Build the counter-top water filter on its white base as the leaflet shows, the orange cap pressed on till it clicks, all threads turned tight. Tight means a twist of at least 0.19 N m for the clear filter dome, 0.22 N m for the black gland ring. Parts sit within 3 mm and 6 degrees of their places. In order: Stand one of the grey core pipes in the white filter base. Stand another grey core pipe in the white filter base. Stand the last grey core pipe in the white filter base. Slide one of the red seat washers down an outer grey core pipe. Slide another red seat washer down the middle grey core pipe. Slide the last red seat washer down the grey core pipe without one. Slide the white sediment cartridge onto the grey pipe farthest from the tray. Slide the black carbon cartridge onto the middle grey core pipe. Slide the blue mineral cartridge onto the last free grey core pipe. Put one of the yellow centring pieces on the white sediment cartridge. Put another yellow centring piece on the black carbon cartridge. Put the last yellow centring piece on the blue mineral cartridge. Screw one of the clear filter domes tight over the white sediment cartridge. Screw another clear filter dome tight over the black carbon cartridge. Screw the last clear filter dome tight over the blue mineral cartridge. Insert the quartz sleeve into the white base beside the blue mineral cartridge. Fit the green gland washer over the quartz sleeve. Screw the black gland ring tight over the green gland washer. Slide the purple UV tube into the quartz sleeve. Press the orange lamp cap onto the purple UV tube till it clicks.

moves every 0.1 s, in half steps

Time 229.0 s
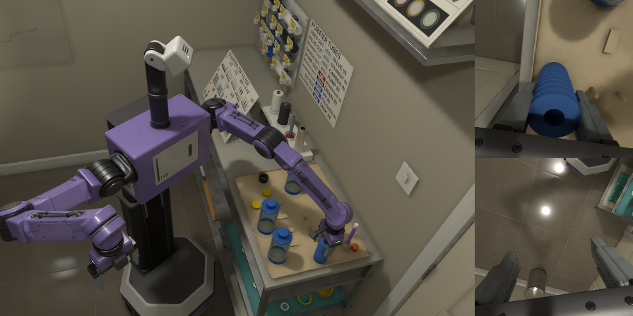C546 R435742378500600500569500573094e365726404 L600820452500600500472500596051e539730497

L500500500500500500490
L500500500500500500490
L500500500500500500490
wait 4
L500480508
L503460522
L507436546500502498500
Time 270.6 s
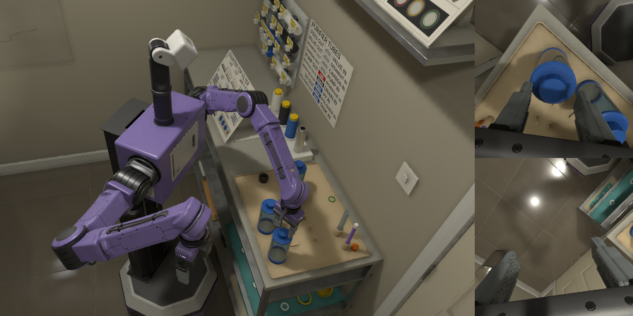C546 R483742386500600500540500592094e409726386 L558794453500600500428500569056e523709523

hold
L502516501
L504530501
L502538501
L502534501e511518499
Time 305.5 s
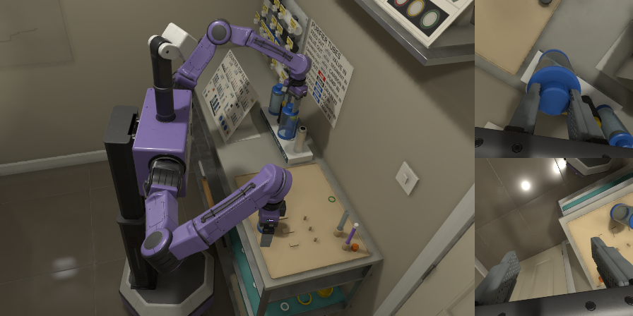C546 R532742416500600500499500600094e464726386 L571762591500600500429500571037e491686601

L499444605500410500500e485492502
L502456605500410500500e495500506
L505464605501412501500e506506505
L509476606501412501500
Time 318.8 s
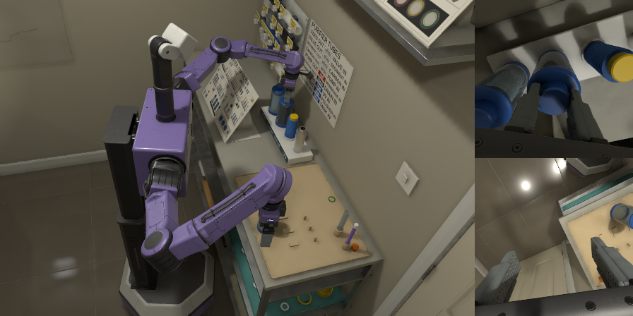C546 R533742416500600500499500600094e464726386 L576791640500600499476500403037e492728639

L500498500500562500500
hold
hold
hold
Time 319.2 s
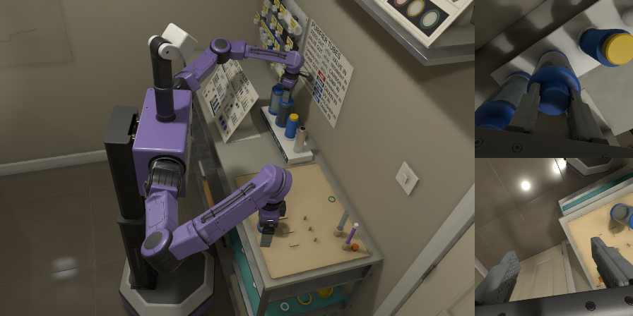C546 R532742416500600500499500600094e464726386 L576791640500600499457499410037e492729639

L501498499500470500513
L500498500500436500500
L500500500500398500500
L500500500500378500500
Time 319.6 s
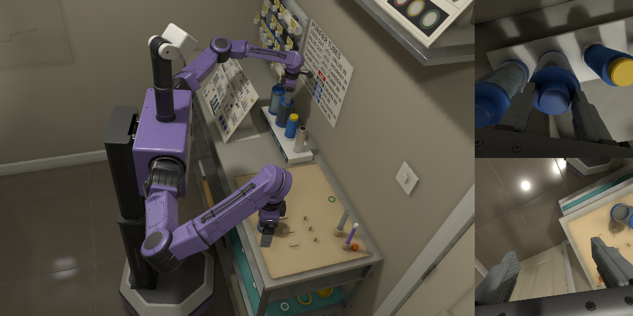C546 R532742416500600500499500600094e464726386 L576790640501600500499500400050e492728639

L500500500500366500500e503484494
L500500500500362500500
L499500499500362500500
L500500500500362500500e504478490
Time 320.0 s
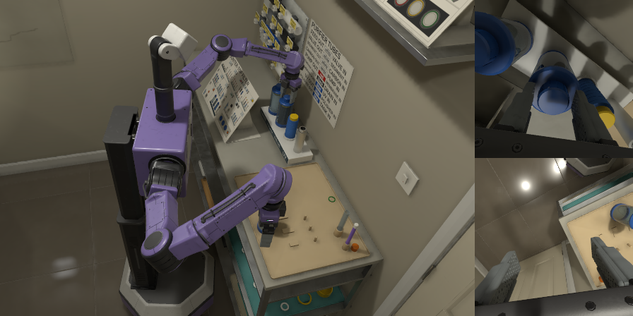C546 R533742416500600500499500600094e464726386 L576790640501600500576500435050e492724637

L499500501499362501500
L500500500499362501500e505482488
L500498500500362500500
L500500500501362501500
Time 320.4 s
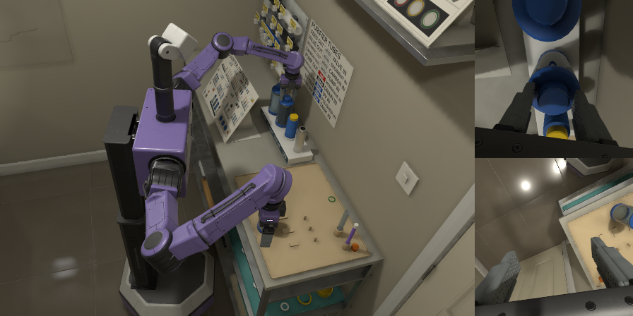C546 R533742416500600500499500600094e464726386 L576790640500600500599500516050e493721635

L500498500500362500500
L499500501500362500500e508476483
L499498499500362500500
L499500499499362501500
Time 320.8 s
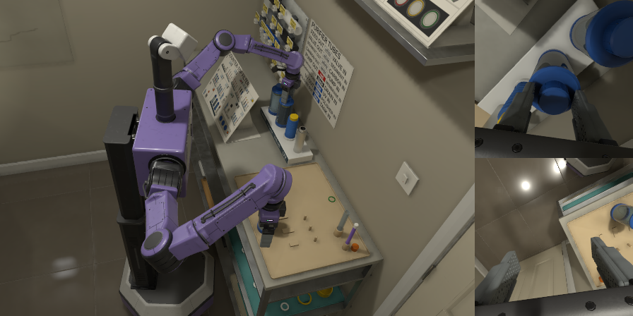C546 R532742416500600500499500600094e464726386 L576790640500600501551499586050e494716632

L500500500499362501500e510476477
L499500501500360500500
L500500500500360500500
L500500500500362500500
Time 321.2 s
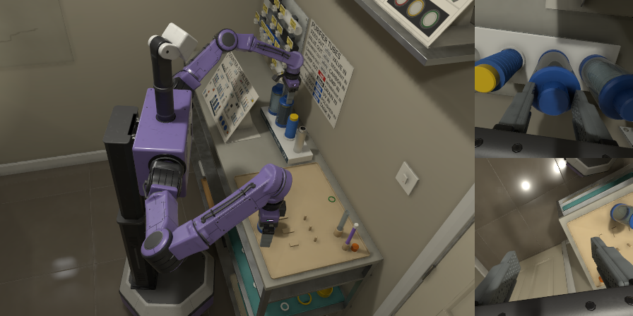C546 R532742416500600500499500600094e464726386 L576791640499600500465500594050e497711627

L500498500500362500500e513478471
L500498500500362500500
L500500500500362500500
L500500500500362500500
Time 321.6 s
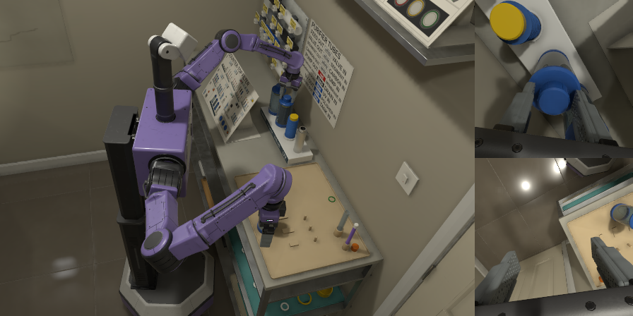C546 R532742416500600500499500600094e464726386 L576790640500600500410500544050e499707621

L500500500500362500500e515484465
L500498500500362500500
L500500500500362500500
L499500501500366500500
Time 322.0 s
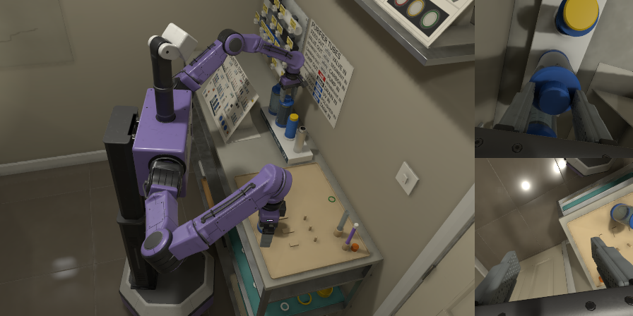C546 R532742416500600500499500600094e464726386 L576790640500600499414500449050e503704614

L499500501500380500500
L500500500500402500500
L500500500500440500500
L500500500500478500460
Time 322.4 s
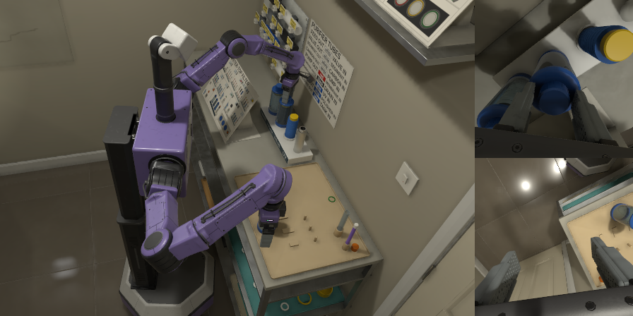C546 R533742416500600500499500600094e464726386 L576790640500600499453500412050e505703608

L500500500500524500460
L500500500500562500461e487502523
L500500500500596500500
L500500500500618500500
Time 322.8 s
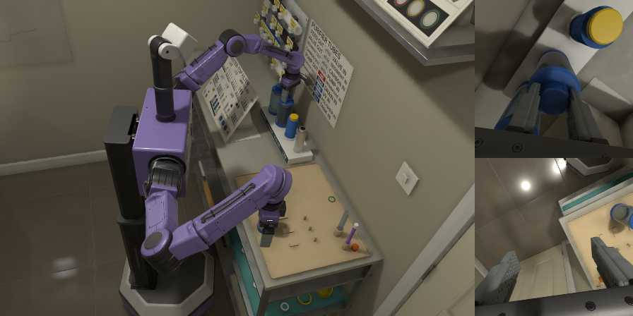C546 R532742416500600500499500600094e464726386 L576790640500600500422500438037e504703611

L500500500500628500500
L500500500499630499500
L500500500499630499500e481516542
L500500500499630499500
